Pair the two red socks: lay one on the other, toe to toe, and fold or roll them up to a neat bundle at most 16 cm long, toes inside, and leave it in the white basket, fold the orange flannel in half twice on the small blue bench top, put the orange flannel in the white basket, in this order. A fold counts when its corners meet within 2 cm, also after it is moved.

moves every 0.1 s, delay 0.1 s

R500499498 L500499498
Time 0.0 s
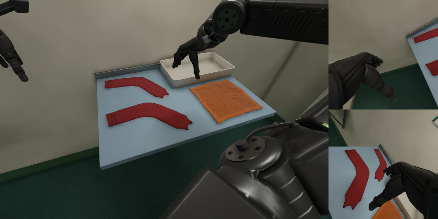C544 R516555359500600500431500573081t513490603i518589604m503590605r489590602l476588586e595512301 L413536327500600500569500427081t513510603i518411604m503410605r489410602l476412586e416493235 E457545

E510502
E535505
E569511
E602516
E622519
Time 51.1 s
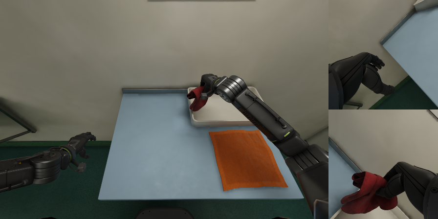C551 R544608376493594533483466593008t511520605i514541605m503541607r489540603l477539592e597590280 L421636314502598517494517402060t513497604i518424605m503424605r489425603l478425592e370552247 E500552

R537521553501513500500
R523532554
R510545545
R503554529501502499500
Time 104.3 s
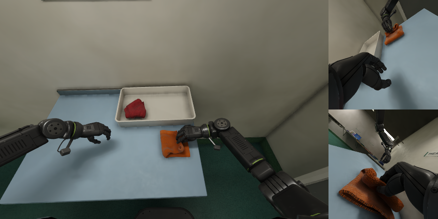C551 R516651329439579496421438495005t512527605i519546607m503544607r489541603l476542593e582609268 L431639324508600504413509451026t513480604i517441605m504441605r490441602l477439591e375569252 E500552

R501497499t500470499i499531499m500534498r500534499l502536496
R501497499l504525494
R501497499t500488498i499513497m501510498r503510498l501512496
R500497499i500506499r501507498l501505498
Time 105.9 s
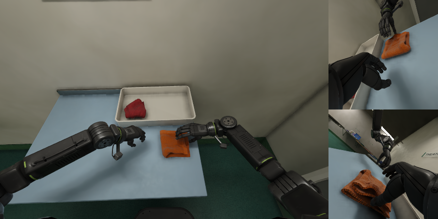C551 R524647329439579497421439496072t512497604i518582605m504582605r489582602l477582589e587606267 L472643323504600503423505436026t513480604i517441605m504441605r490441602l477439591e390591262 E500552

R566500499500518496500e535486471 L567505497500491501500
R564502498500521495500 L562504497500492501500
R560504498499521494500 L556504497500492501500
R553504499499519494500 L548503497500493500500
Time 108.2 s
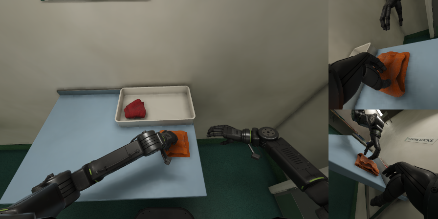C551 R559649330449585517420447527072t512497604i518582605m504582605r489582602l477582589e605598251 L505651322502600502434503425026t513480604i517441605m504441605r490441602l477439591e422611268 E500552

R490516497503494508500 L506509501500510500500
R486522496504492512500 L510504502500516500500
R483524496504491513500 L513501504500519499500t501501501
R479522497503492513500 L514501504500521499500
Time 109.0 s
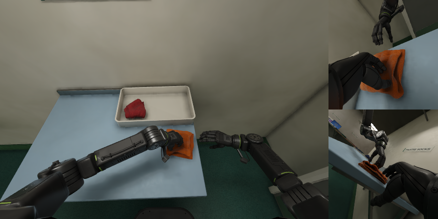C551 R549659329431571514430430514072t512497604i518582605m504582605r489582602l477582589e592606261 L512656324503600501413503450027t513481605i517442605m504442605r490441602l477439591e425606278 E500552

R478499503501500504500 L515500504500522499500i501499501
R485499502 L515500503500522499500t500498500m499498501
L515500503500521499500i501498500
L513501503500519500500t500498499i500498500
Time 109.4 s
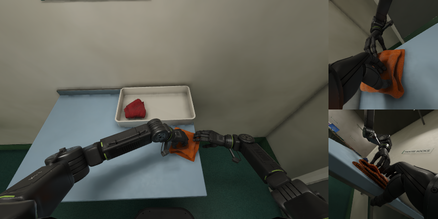C551 R542659330427567514434426513072t512497604i518582605m504582605r489582602l477582589e588608262 L517656326503600501404503473027t513481605i518442606m503442605r490441602l477439591e428602285 E500552

L511501502500516500500t499499499
L507500501
Lm500498501
R499499499 L501500499500502499500
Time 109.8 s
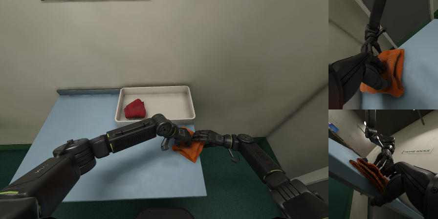C551 R541659331427567514434426513072t512497604i518582605m504582605r489582602l477582589e587608262 L521656327503600500400503491026t513480604i518441605m503441605r490441602l477439591e433599290 E500552

Lm501498500
hold
hold
R499499500t500506500i500496500m500495500r500495500l500496502 Lt499503501i500497500m500496501r500498500l500498500
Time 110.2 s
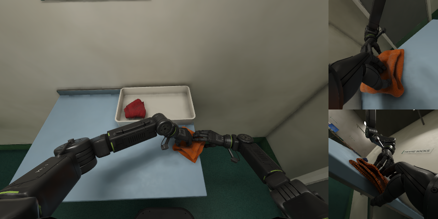C551 R541659331427567514434426513072t512497604i518581605m504582605r489582602l477582589e587608262 L521656327504600500400504492026t513480604i518441606m504441605r490441602l477439591e433599290 E500552

R498499501
R497499502t500506500i500496500m500495500r500495500l500496502 Lt499503501
R496499502500500499500t500506500i500496500m500495500r500495500l500495501 Lt499503500
R496499502t500506500i500496500m500495500r500495500 Lt499503500
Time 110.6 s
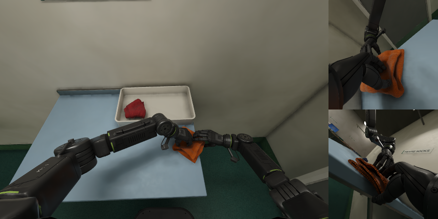C551 R540659331427567514434426513061t513503604i518577605m504576605r489577602l477577591e587608263 L521656327504600500400504492029t513481605i518439605m503439606r490439602l477437591e433599290 E500552

R496499502500500498500t500506500i500496500m500495500r500495500l500495500 Lt499504500i499499500m500498500
Rt500505500i500496500m500495500r500495500l500494500
R498498501499499498500t500505500i500496500m500495500r500495500l500494500
R499498500499500497500t500505500i500495500m500495500r500495500l500494500 Li500499500
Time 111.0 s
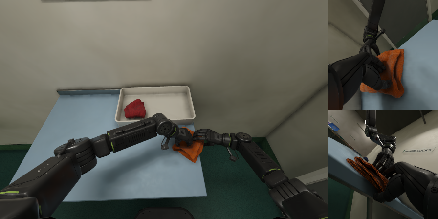C551 R540659332428568514433427513048t513510604i517571605m504570605r489570602l477569591e587608263 L521656327504600500400504492031t512482604i517439605m503439605r490439602l477437591e433599290 E500552

R499498500499500496500i500495500m500495500r500495500l500494500
R499498499500500496500t500504500i500495500m500495500r500495500l500494500
R499498499500500496500t500504500i500495500m500495500r500495500l500494500 Lt500504501i501500500
R499498499499500496500t500504500i500495500m500495500r500495500l500494500
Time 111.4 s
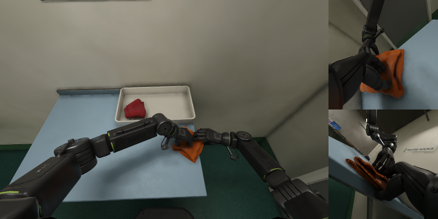C551 R540658332431571513430430513037t513515604i517565605m504564605r489564602l477562591e588607263 L521656327504600500400504493031t512482604i517439605m503439605r490439602l477437591e433599290 E500552

R499498499499500496500t500504500i500495500m500495500r500495500l500495500
R498498499499500495500t500504500i500494500m500495500r500495500l500495500
R498497499499500495500t500504500i500494500m500495500r500495500l500495500
R499497499499500494500t500504500i500494500m500494500r500495500l500495500 Lt500504500
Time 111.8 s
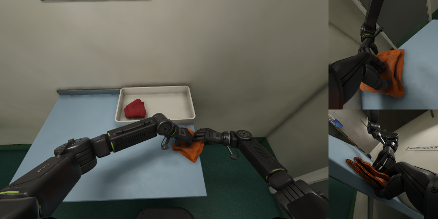C551 R539658332434574513427433514027t513519604i517559606m504558606r489558602l476555591e589607262 L521656327504600500400504493031t512482605i518439605m504439605r490439602l477437591e433599290 E500552

R499497499499500494500t500504500i500494500m500494500r500495500l500495500 Lm500499501
R499497499499500494500t500504500i500493499m500494499r500495500l501495500
R499497500499500494500t500505500i500493499m500493499r500495500l501495500 L499499499
R499497500499500493500t500505500i500493500m500493499r500494500l500495500 L499488499500498499500
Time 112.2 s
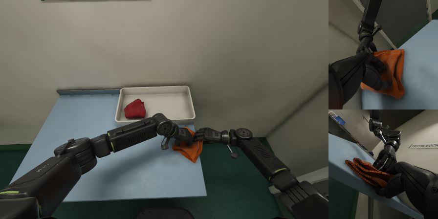C551 R539658332439579511423438515018t513523605i517553606m504553606r489552602l477549592e592606261 L521655327504600500400504493031t512482604i518439605m504439606r490439602l477437591e433599290 E500552

R499497500499500492500t500506500r500494500l500495500 L495475499501494497500
R499497499499500492500t500507499i500492499m500493499r500494500l500495500 L482465499501490494500i500501500e467494495
R499497499498500492500t500508499i500491498m500493499r500494499l500495500 L465463499502486491500t500501500m500501499e451494487
R498497499498500491500t499504499i500495499m500493499r500493499 L449469499502484490500t500498500
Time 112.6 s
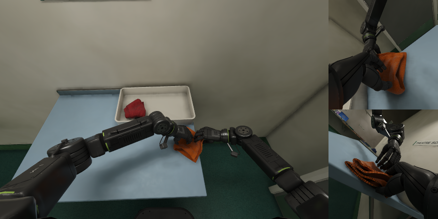C551 R539657332446583510418445515012t513524605i518549607m504549606r489546603l477542592e594604260 L519648327507600501401507486034t512485605i518439605m504438606r490439602l477437591e429598290 E500552

R497496499498500491500t500505499i500495499m500497499l500499500 L438476499502483489500t500497500
R497489499t500512497i499492498m500496498r501495500 L433482498502483490500
R496479500t501518495i499490496m500495497 L431485498503484490500
R494464501t501520494i499489496e516485502 L431486498504484491500
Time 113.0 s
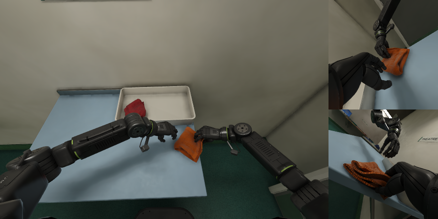C551 R539655332453588509414452517009t513525605i518547607m504546606r489541603l476540592e597602260 L501641327518598506407519468031t512483605i518440605m504439605r490439602l477437591e410597281 E500552

R492451503500500499500 L431486498504484491500
R491442507500502499500 L431486498504484491500
R491436513499503498500 L432487498505484491500
R492436518499504498500m500495498 L434487498505484492500
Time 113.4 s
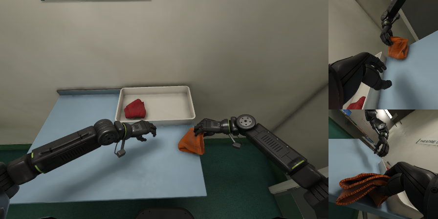C551 R537640334455589509413454517008t513526605i518547606m503546606r490540603l476541592e603596261 L479636327526595515417530454031t512483605i518440605m504439605r490439602l477437591e392590267 E500552

R493436521499505497500 L438488498505485492500
R495441522499505497500 L445489498505487493500
R496446520499505497500 L454491498504489495500
R497454518500504498500i499489496 L469494499503492497500
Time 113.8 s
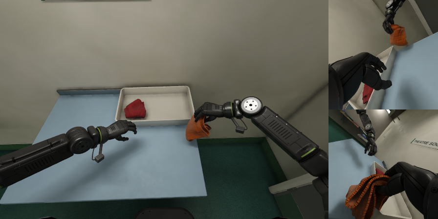C551 R535620341459591510412457523008t512526605i518547606m503546606r490540603l476541592e607589266 L460632327531592524428540443031t512483605i518440605m504439605r490439602l477437591e380579255 E500552

R497461515500504498500l500499500e502484517
R498474510
Rr500498499 L499499499
hold
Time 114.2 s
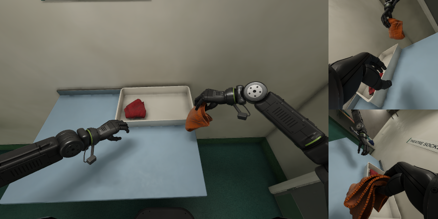C551 R534609345461591512412459526007t512526605i518546606m503546606r490540603l476540592e608584272 L454631327532591528432542440031t512483605i518440605m504439605r490439602l477437591e377574251 E500552

hold
hold
hold
hold
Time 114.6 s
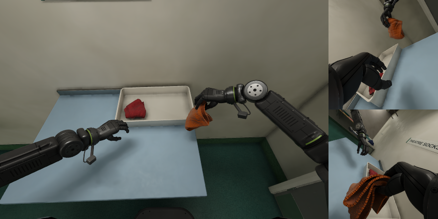C551 R534608346461591512412459526008t512526605i518546606m503546606r489540603l476540592e608584272 L454631327532591528432542440031t512483605i518440605m504439605r490439602l477437591e376574251 E500552

hold
R501500499
hold
hold
